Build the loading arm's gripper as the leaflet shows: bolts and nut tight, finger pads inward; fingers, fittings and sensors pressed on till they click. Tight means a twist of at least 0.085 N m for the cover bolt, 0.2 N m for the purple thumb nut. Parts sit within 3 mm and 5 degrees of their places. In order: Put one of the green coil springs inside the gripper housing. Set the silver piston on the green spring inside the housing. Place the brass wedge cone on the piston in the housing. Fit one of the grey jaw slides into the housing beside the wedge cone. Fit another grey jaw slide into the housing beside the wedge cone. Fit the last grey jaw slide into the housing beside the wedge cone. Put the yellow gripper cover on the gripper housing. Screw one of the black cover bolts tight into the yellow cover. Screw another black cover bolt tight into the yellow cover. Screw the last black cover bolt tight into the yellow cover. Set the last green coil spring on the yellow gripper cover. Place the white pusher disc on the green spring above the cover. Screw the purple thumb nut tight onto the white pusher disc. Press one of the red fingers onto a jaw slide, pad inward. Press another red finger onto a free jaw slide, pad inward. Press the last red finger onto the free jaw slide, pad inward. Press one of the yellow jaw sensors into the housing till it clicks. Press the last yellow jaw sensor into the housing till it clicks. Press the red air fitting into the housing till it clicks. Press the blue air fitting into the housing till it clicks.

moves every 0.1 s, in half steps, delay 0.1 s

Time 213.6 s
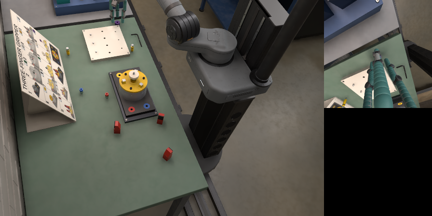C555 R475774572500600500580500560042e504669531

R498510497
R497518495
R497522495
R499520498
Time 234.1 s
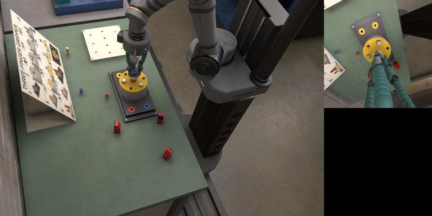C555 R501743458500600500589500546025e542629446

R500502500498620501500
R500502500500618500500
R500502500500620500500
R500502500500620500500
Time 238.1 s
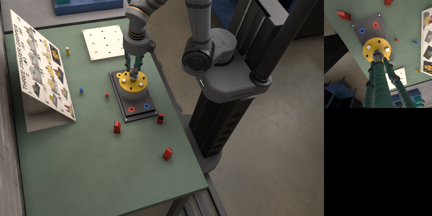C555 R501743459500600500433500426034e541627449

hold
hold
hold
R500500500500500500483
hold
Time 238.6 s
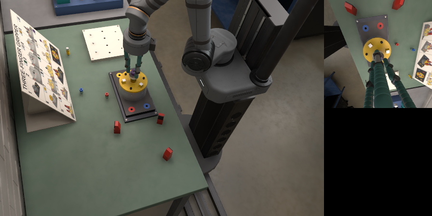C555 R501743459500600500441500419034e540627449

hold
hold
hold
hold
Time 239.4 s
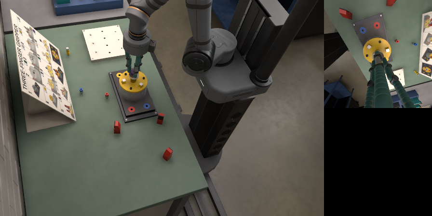C555 R501743459500600500423500437025e541627449

R500500500500620500500
R500500500500618500500
R500500500499620498500
R500500500499622498500
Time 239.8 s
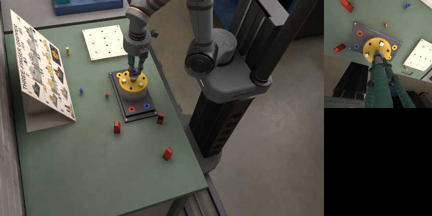C555 R501743459500600500402500519025e541627448

R500500500500620500500
R500500500500620500500
R500500500498620501500
R500500500498620501500
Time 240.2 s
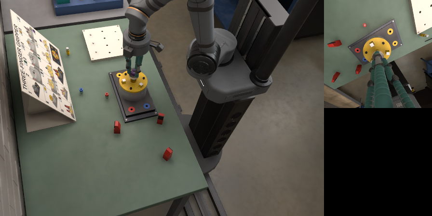C555 R501743459500600500454500589025e541628447

R500500500500620500500
R500500500500620500500
R500500500500620500500
R500500500500618500500
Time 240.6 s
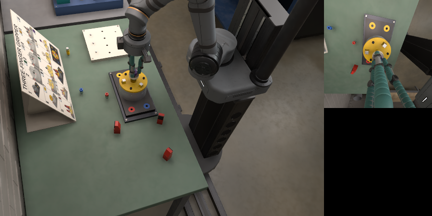C555 R501743458500600500552500586025e541629446

R500500500500618500500
R500500500500620500500
R500500500500622500500
R500500500500618500500
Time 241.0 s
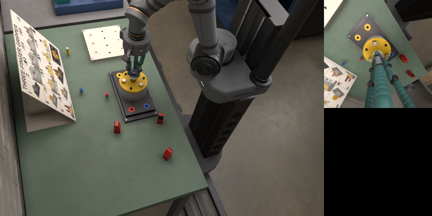C555 R501743458500600500597500524025e542629446

R500500500500618500500
R500500500500620500500
R500500500500618500500
R500500500500620500500
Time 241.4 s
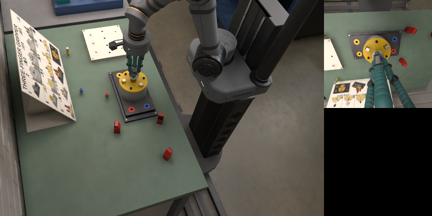C555 R501743458500600500580500440025e542629446

R500500500500622500500
R500500500500620500500
R500500500500592500515
R500500500500546500508
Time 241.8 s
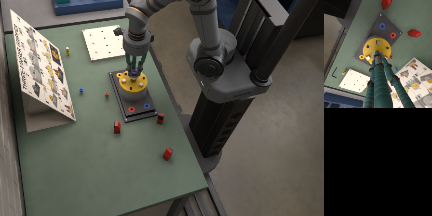C555 R501743458500600500503500400025e542630446

hold
hold
R500500500500472500500e505506497
R500500500500426500500
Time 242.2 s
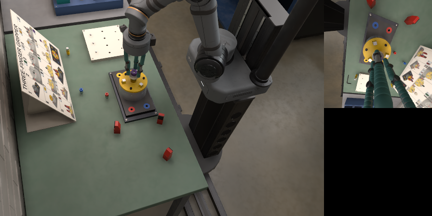C555 R501743459500600500483500402034e542630446

R503500501501392502500
R500500500501382502500
R498502501500382500500
R500500500500380500500
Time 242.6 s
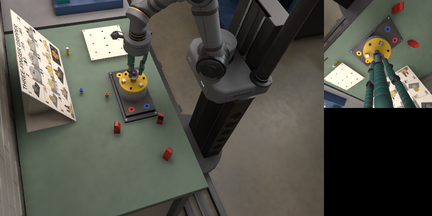C555 R501743459499600500550500413034e543630445

R500500500500380500500
R500500500500382500500
R500500500500380500500
R500500500500380500500
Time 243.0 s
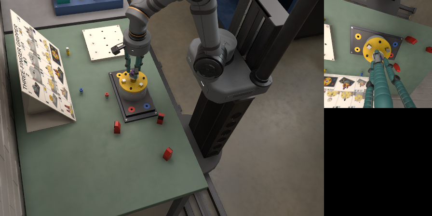C555 R501743459500600500600500496034e542629446

R500500500500380500500
R500500500500380500500
R500500500500382500500
R500500500500380500500
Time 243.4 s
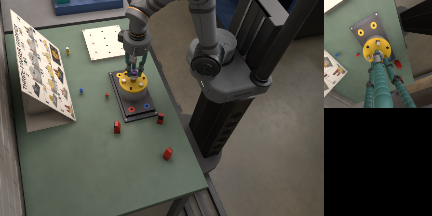C555 R501743459500600500573500568034e542629446

R500500500500382500500
R500500500500382500500
R500500500500382500500e502500499
R500500500500380500500
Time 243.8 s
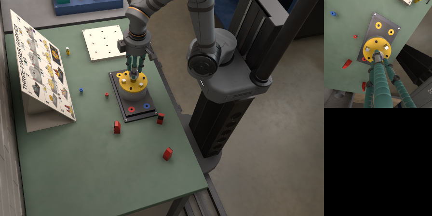C555 R501743458500600500493500600034e541628447

R500500500500380500500
R498500501503380501500
R498500501503380501500
R502500499500378500500
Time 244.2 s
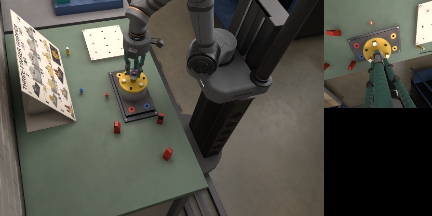C555 R501743459500600500418500557034e541628447

R502500499499382498500
R500500500500382500500
R498500501500382500500
R501500502500380500500
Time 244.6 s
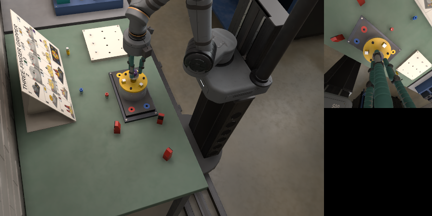C555 R501743458500600500408500460034e540627449

R501500502500408500500e500500500
R500500500500456500500
hold
hold
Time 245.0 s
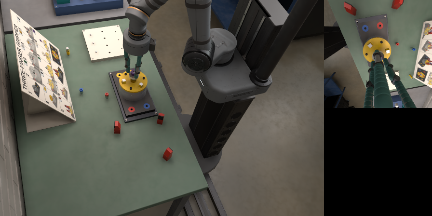C555 R501743459500600500441500419034e540627449

hold
R500500500500500500482
R500500500
hold
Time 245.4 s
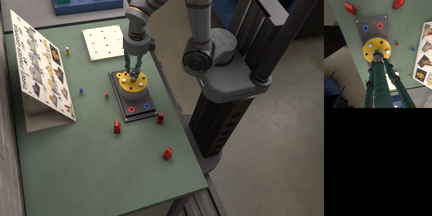C555 R501743459500600500441500419031e540627449

hold
hold
hold
R500500500500526500500
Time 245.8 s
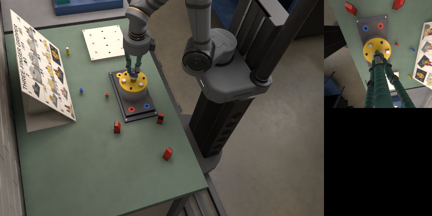C555 R501743458500600500441500419025e540627449

R500500500500574500500
R500500500500608500500
R500500500500620500500
R500500500500622500500
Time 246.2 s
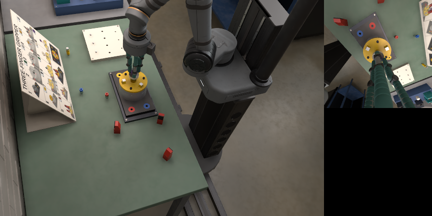C555 R501743458500600500411500454025e540627448

R500500500500618500500
R500500500500620500500
R500500500500622500500
R500500500500620500500
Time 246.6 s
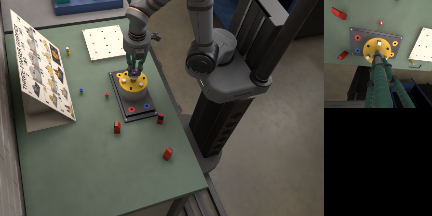C555 R501743458500600500414500551025e541628447

R500500500498618501500
R500500500498618501500
R500500500498620501500
R500500500498620501500
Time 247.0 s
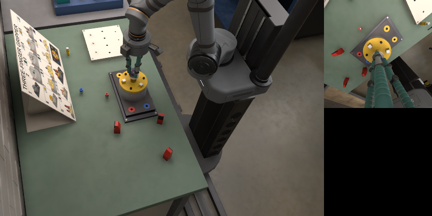C555 R501743458500600500486500599025e541628447

R500500500498620501500
R500500500498622501500
R500500500500620500500
R500500500500622500500
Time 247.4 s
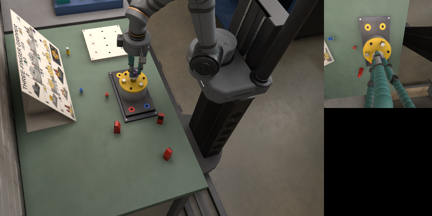C555 R501743459500600500568500573026e541629446

R500500500498624501500
R500500500500624500500
R500500500499620498500
R500500500500622500500
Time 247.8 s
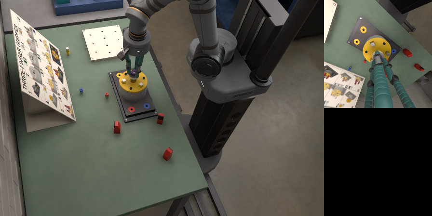C555 R501743459500600500600500503026e542629446

R500500500501620502500
R500500500500620500500
R500500500498624501500
R500500500498622501500
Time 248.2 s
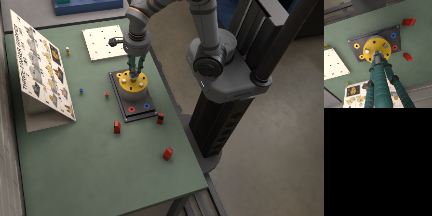C555 R501743459500600500565500424026e542629446

R500500500500620500500e507506496
R500500500500596500500
R500500500500548500500
hold
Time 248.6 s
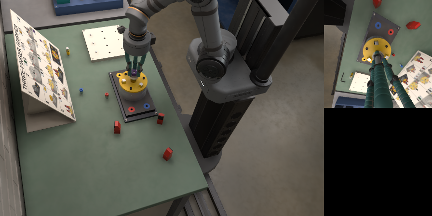C555 R501744458500600500488500401026e543630446

hold
R500500500500500500514
R500500500500500500508
hold
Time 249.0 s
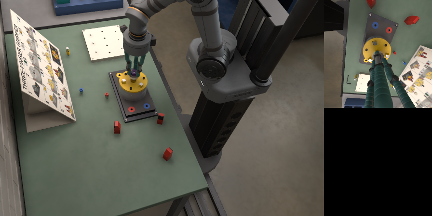C555 R501744458500600500483500402027e543630446

hold
R500500500500494500500
R500500500500466500500
R500500500500434500500
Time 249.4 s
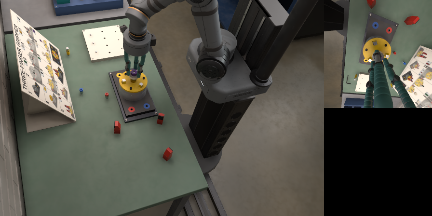C555 R501744458500600500484500401034e543630446

R500500500500418500500
R500500500500422500483
R500500500500450500500
hold
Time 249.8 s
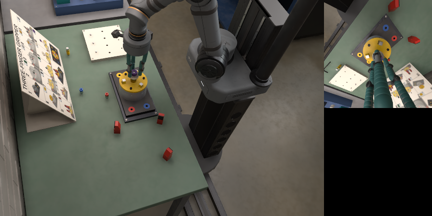C555 R501743459500600500541500409033e542630446

hold
hold
hold
R500500500500502500500
